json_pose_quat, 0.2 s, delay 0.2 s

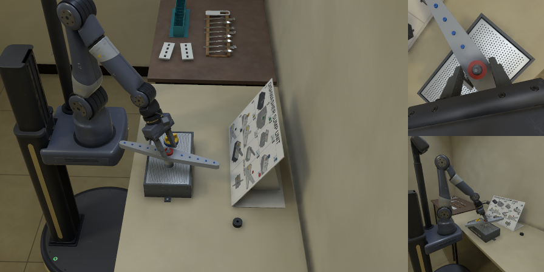R 363 -154 149, 36 -23 -90, -55 -84 0, 48. Base. Camera 482 -1328 1332, 0 73 -69, 100 1 2
{"arm": {"position": [0.363, -0.154, 0.149], "rotation": [0.061, 0.934, -0.279, 0.213], "gripper": 0.048}, "base": [0.000, 0.000, 0.000]}

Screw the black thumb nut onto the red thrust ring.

{"arm": {"position": [0.408, -0.193, 0.184], "rotation": [0.062, 0.924, -0.331, 0.179]}}
